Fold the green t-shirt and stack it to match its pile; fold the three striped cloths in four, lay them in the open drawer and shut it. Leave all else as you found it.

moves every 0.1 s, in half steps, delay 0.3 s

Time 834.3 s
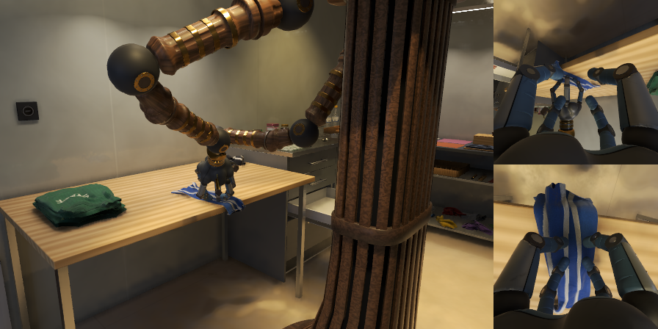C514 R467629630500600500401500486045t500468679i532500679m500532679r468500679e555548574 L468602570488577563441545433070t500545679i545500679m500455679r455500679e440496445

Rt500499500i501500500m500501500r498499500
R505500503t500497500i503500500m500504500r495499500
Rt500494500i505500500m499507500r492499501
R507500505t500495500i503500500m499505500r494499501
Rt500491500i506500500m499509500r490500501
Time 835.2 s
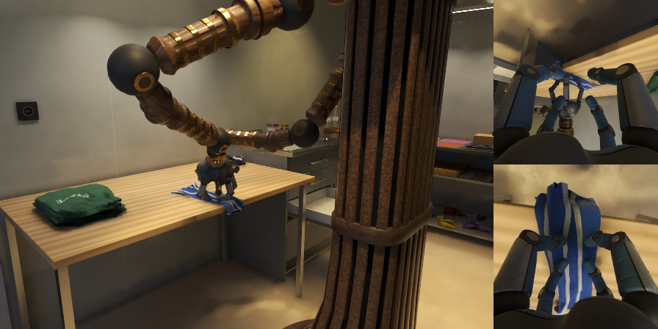C514 R468629630500600500401500486059t500461678i537500679m500539678r462499678e556548574 L468602570488577563441545433070t500545679i545500679m500455679r455500679e440496445

R507500505t500490501i506500500m500503500r488501501
Rt500490500m500504500r488501501
R505502503t500491500i503500500m500506500r488501501
R507502505r490501501
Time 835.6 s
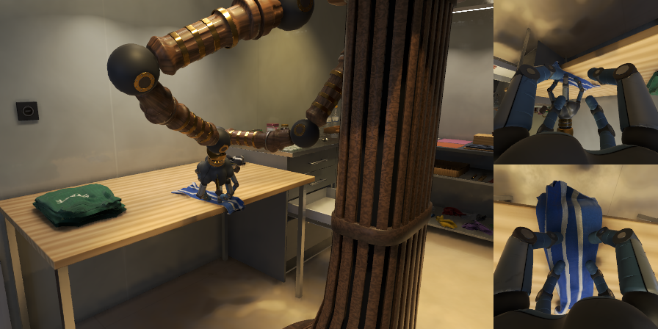C514 R469629631500600500401500486073t500452678i547500678m500545678r453499678e556549575 L468602570488577563441545434070t500545679i545500679m500455679r455500679e440496445

Rt500494500i505500500m500505500r489501501
R506500502
R507500505t500494501i498500500m500498500r492501501
R507502505t500499500i498500500m500499500r498500500
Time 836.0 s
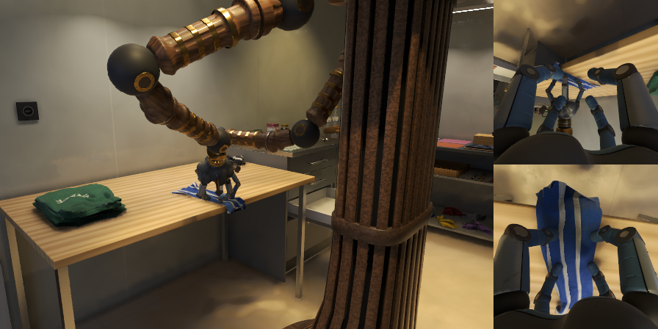C514 R469629632500600500401500486086t500444678i550500679m500550678r446500678e556549575 L468602570488577563441545434070t500545679i545500679m500455679r455500679e440496445

R505502503t500501500i506500500m500507500
R505500503t500502500r500499501
R507500505
hold
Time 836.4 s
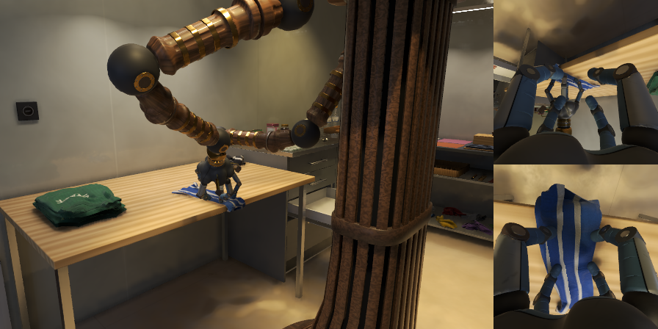C514 R470629633500600500401500486092t500439679i551500679m500551678r441501678e557549575 L468602570488577563441545434070t500545679i545500679m500455679r455500679e440496445

hold
hold
Le503504495
Rr498498501 Le523520477
Rr497498501 Le538532463
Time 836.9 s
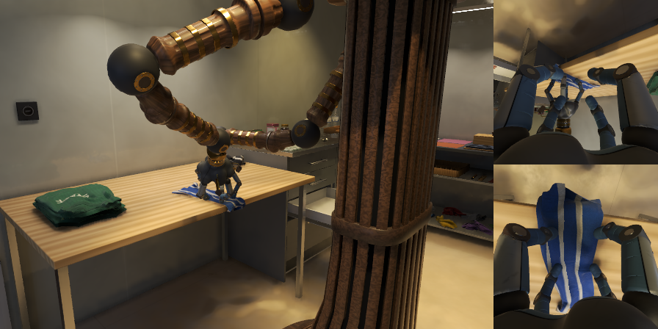C514 R470629633500600500401500486098t500441679i559500679m500559679r442501679e557549575 L468602570488577563441545433070t500545679i545500679m500455679r455500679e440496445

Le545536461
Le548538463
Rr497498501 Le550538467
Le552538468
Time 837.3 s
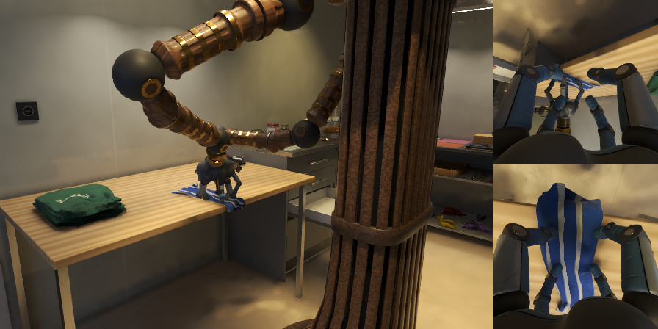C514 R470629633500600501401500486099t500441679i559500679m500559679r442500679e557549575 L468602571488577563441545433070t500545679i545500679m500455679r455500679e444500440

Le554540472
Le556540473
Rr497499501 Le558540477
Le560540481
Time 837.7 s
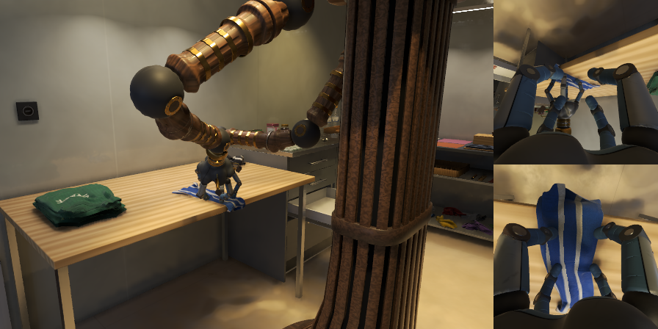C514 R470629633500600501401500486099t500441679i559500679m500559679r442500679e557549575 L468602570488577563441545434070t500545679i545500679m500455679r455500679e456509432

Rr496499501 Le560540484
Le564540486
Le566540490
Le562536495
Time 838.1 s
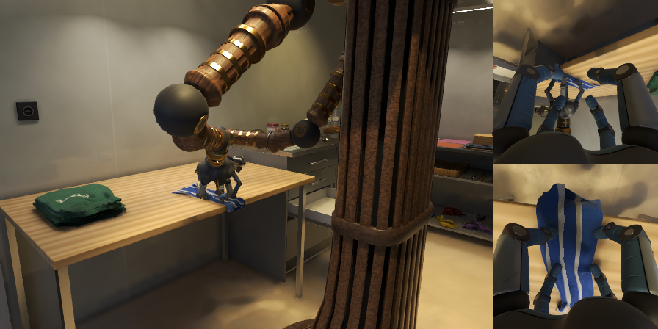C514 R470629633500600501401500486099t500441679i559500679m500559679r442500679e557549575 L468602570488577563441545434070t500545679i545500679m500455679r455500679e469518427

Le540524499
R503502500
hold
hold
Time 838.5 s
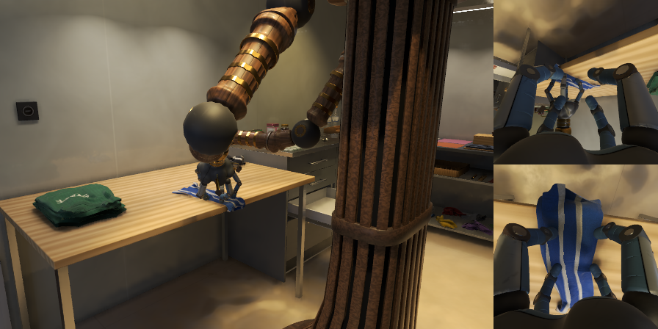C514 R470629633500600501401500486099t500441679i559500679m500559679r441500679e557549575 L468602570488577563441545434070t500545679i545500679m500455679r455500679e484526425

Rr497499500
hold
Rr498500500
R506490499t500502500i497500500m500497500r503500500
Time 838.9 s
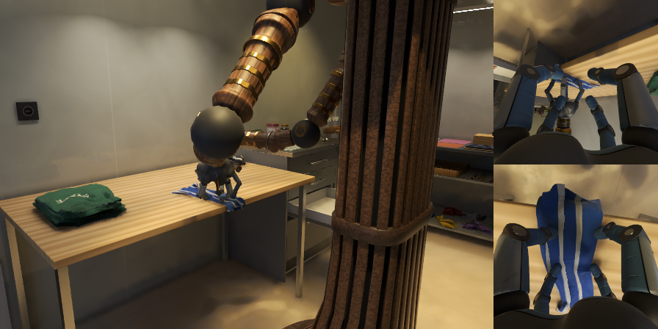C514 R470629633500600501401500486099t500441679i559500679m500559679r441499679e557549575 L468602570488577563441545434070t500545679i545500679m500455679r455500679e486528425

R508470499t500506499i491500499m500491499r509500499
R508458499t500511498i484500497m500484497r517500497
R510456497t500500501i500500501m501500500r500501500
R522462493504502505500t500498501i504500501m500504501r496500501e523512485
R538472488512504514500t500498501i506500502m500505502r495500502
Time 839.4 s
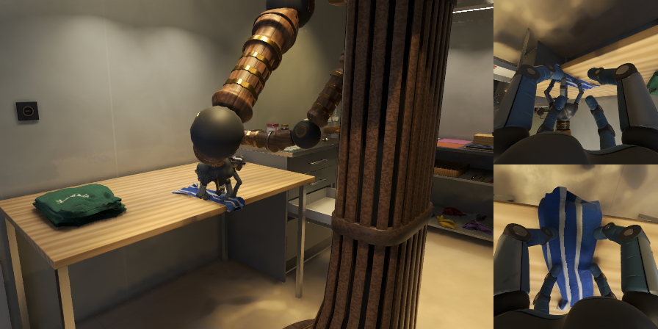C514 R471626633500600500401500486094t500443679i556500679m500557678r443500679e558550575 L468602570488577563441545434070t500545679i545500679m500455679r455500679e486528425

R549476486518504520500
R552478485518504520500t500501500m500500501r500500501
R549480486518504520500t500501500i498500500m500498500r502500500
R544482487516504519500t500506499i491500498m500492498r509500498
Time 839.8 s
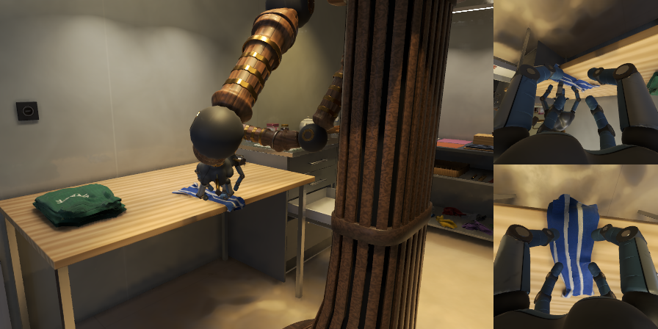C514 R475618632495600505401496488090t500445679i554500679m500554679r446500679e566554572 L468602570488577563441545434070t500545679i545500679m500455679r455500679e486528424

R541482487514504518500t500503500i496500500m500496500r504500500
R541482487514502518500t500505499i493500498m500492498r508500498
R543482488514502518500t500500501i501500501m500501501r500500501
R541492487513498519500t500501500i498500500m500498500r502500500e598492577
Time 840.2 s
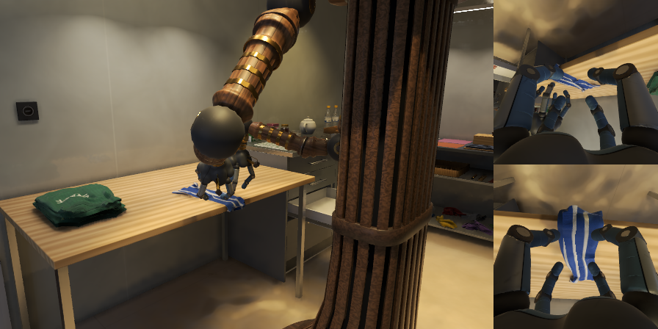C514 R485613629480596519402482490085t500448679i552500679m500552679r448500679e595563579 L468602570488577563441545434070t500545679i545500679m500455679r455500679e486528425

R539504483515494520500t500507499i490500498m500491498r510500498
R539508483514492522500t500503500i498500500m500498500r502500500
R538508485514490522500t500506499i493500498m500493498r508500498
R539510486514490522500t500499501i502500502m500503502r498500502
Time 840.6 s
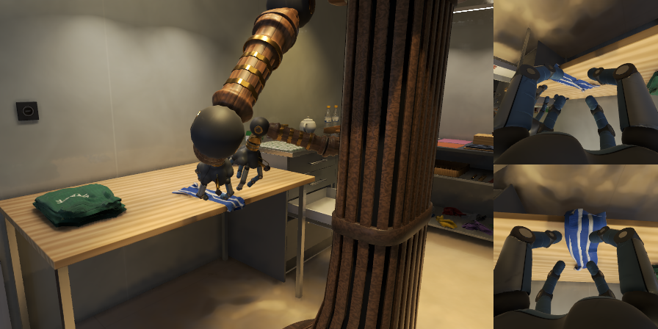C514 R493610627467589531405470488078t500451679i548500678m500548678r453500679e618564597 L468602571488577563441545434070t500545679i545500679m500455679r455500679e486527425

R539508486514492522500t500502500i497500500m500498500r503500500
R539508486514492522500t500510497i487500496m500487496r513500496
R538508485515490523500t500503501i498500501m500498501r502500501e562468537
R538508485515490523500t500500501i500500501m500501501r500500501e555470529
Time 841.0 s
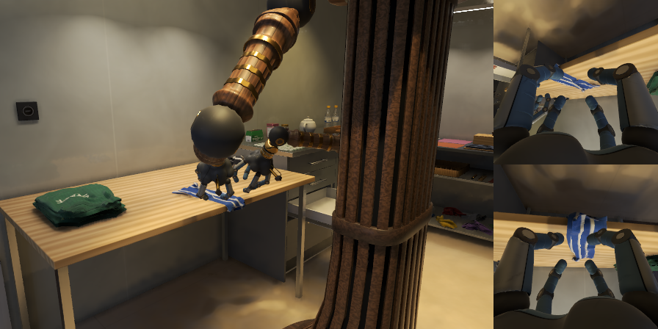C514 R500611624451578538413457478066t500456678i542500677m500542677r459500677e638558611 L468602570488577563441545434070t500545679i545500679m500455679r455500679e486527425

R538510485514492522500t500504499i494500499m500494499r506500498e550476516
R525506489510494514500t500500501i502500501m500501501r497500501
Rt500500501
hold
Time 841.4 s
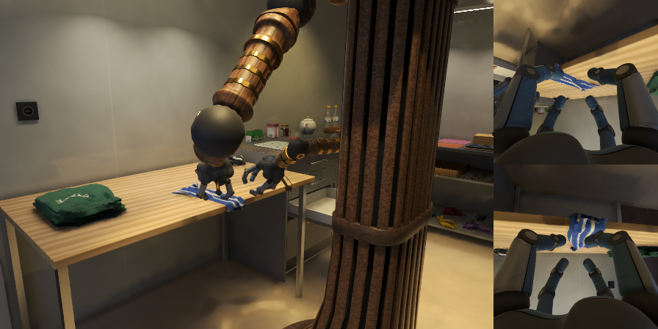C514 R507612621438566543422447468056t500461678i536500677m500537677r465500677e652551619 L468602570488577563441545434070t500545679i545500679m500455679r455500679e486527425

Rt500499500
hold
L502498501
L499496504
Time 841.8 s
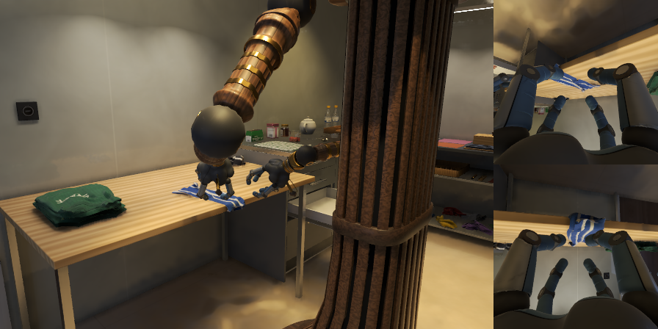C514 R511613619431558544428442462059t500460679i539500679m500539678r461500679e656550620 L468602570488577563441545433070t500545679i545500679m500455679r455500679e486528425

L496496509500502503500
L492494514500502507500e501512513
L488492521499502509500e504518518
L486488527500502510500e501520523
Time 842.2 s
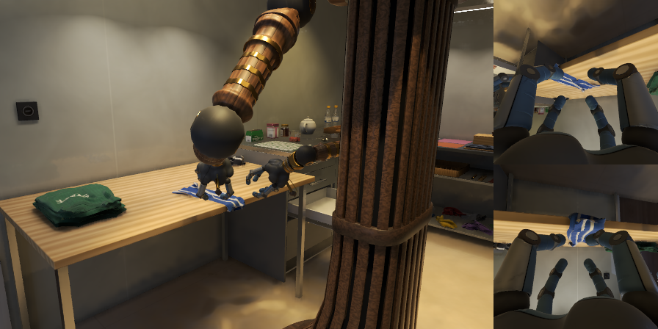C514 R511613619431558544428442462059t500460679i539500679m500539679r461500679e656550620 L468602571488577563441545434070t500545679i545500679m500455679r455500679e485528425

L484486533500502510500e499522529
L479484537499504512500e498526533
L477484540500504514500e501530537
R503500500 L474480543500502517500e503532541
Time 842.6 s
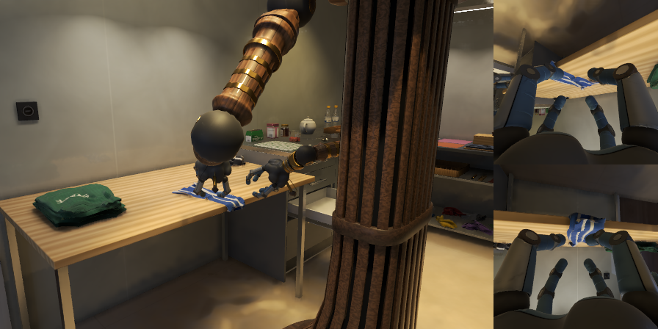C514 R511613619431558544428442462059t500460679i539500679m500539679r461500679e656549620 L465600576485576563437542435070t500545679i545500679m500455679r455500679e485531429

L476476547500502517500e504534547
L475474549497502518500e505534552
L473474549497500518500e507536556
L471472548497498518500e513538558
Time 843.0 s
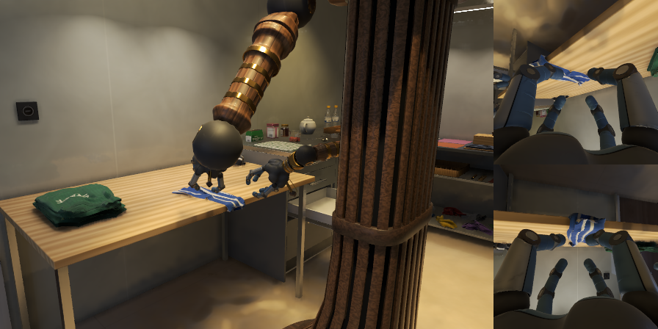C514 R511613619431558544428442462059t500460679i539500679m500539679r461500679e656550620 L459597585479574563431534436070t500545679i545500679m500455679r455500679e484537437

L473472549497498518500e516538560
L475470546496498517500e518536564
L477470543496496517500e523536565
L478472541494496515500e526536567
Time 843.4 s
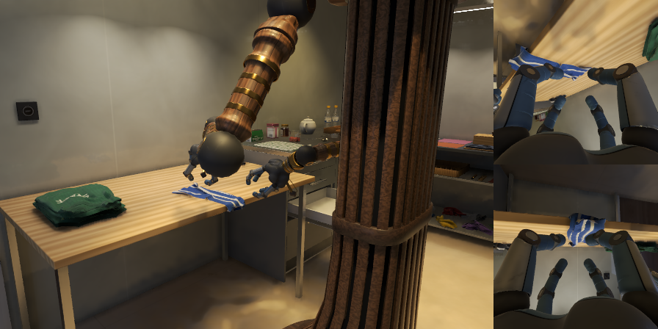C514 R511613619431558544428442462059t500460679i539500679m500539679r461500679e656550620 L453592594471573562427525437070t500545679i545500679m500455679r455500679e485545449

L482476536492494514500e529534570
L484478530492494511500e533530568
L487480525490492510500e539528567
L493486520489492509500e541526566
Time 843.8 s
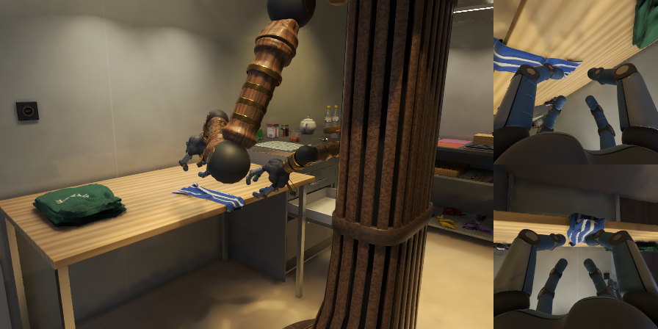C514 R511613619431558544428442462059t500460679i539500679m500539679r461500679e656549620 L446585606461571558426512434070t500545679i545500679m500455679r455500679e490552463

L497492515488492506500e545524564
L500496510488492504500e548522564
L505500503487490501500e550518560
L504506498489488495500
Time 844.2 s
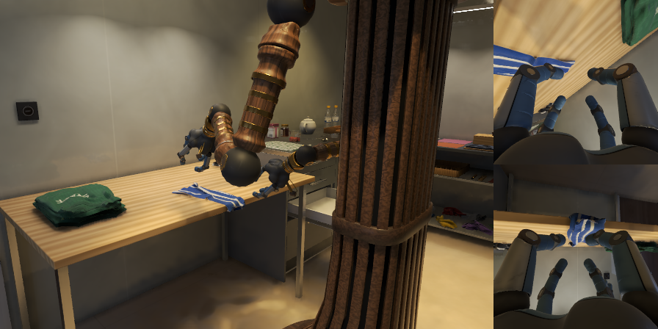C514 R511613620431558544428442462059t500460679i539500679m500539679r461500679e656549620 L442581611453573550428502430070t500545679i545500679m500455679r455500679e497558478

L497514490495484487500
L492520484499480480500e542508542
L491526479502478477500e536506535
L495530477502480477500e537506531
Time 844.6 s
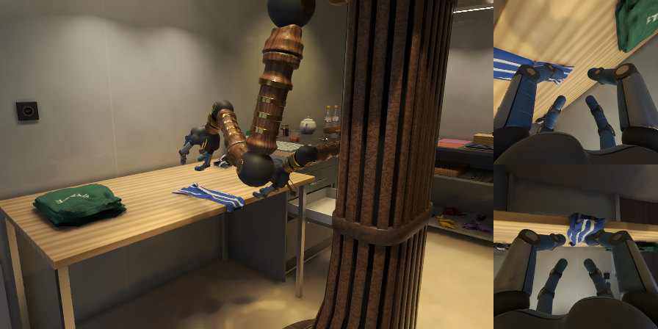C514 R511613620431558544428442462059t500460679i539500679m500539679r461500679e656549620 L442582612451577540433496426070t500545679i545500679m500455679r455500679e508562491

L500530476502482477500e538504527
L506532475502482477500e535502523
L511532474501482478500e529502518
L516532474499484480500e524502512
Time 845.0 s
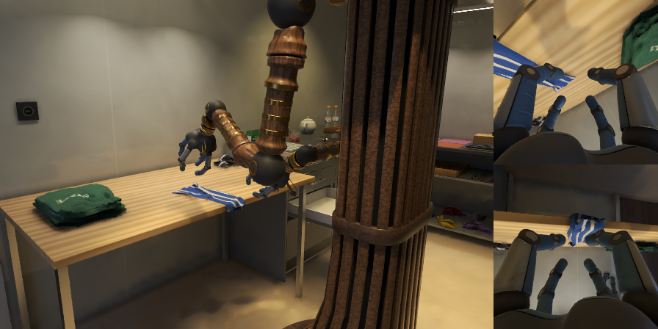C514 R511613620431558544428442462059t500460679i539500679m500539679r461500679e656549620 L440587609458584534444505417070t500545679i545500679m500455679r455500679e516564499

L516534474499486480500e520500509
L514536470499486480500e520500509
L516530477500490483500e517500504
L517522480499492487500e510500503
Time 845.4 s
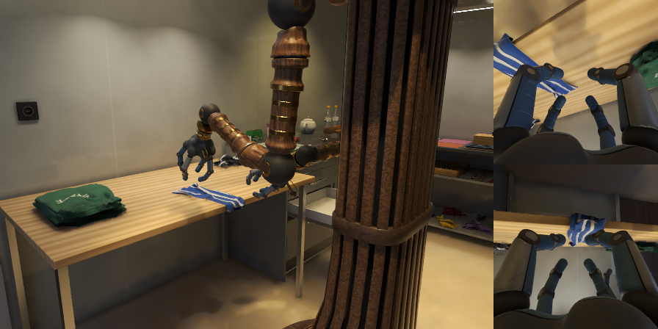C514 R511613620431558544428442462059t500460679i539500679m500539679r461500679e656549620 L443595604469590530458515411070t500545679i545500679m500455679r455500679e525564504

L514520480498492489500e507500500
L513516485500494490500e503500500
L509512487500496493500
L507508490499496494500
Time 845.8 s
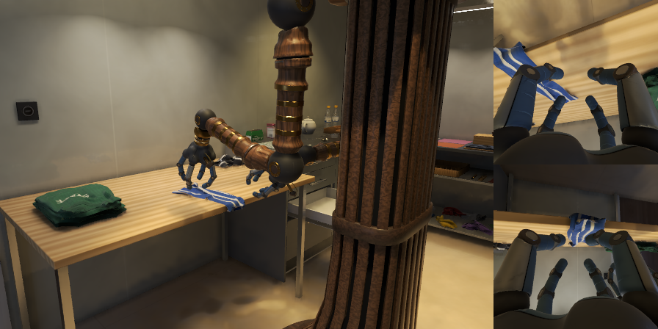C514 R511613620431558544428442462059t500460679i539500679m500539679r461500679e656549620 L446602599478594528467520408070t500545679i545500679m500455679r455500679e531564507

hold
L500500497
hold
hold
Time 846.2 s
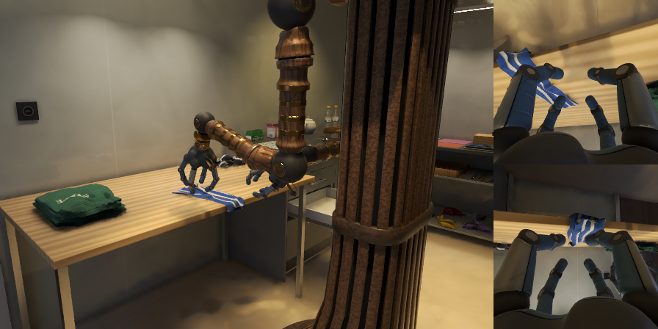C514 R511613620431558544428442462059t500460679i539500679m500539679r461500679e656549620 L449605597484595527473522406070t500545679i545500679m500455679r455500679e533564508

L502498497
hold
B498500500
B487499499
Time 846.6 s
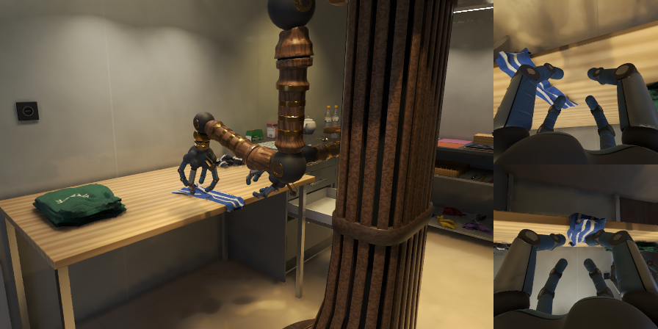C514 R511613620431558544428442462059t500460679i539500679m500539679r461500679e656549620 L449606596484595526474522406070t500545679i545500679m500455679r455500679e532564507

B472498499
B461498498
B458498498
B465498498
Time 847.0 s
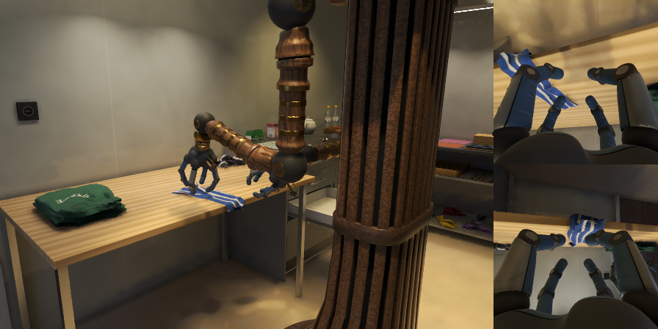C514 R511614619431558544427442462059t500460679i539500679m500539679r461500679e658549618 L449606596484595526474522406070t500545679i545500679m500455679r455500679e534564506

B481498499
hold
hold
hold
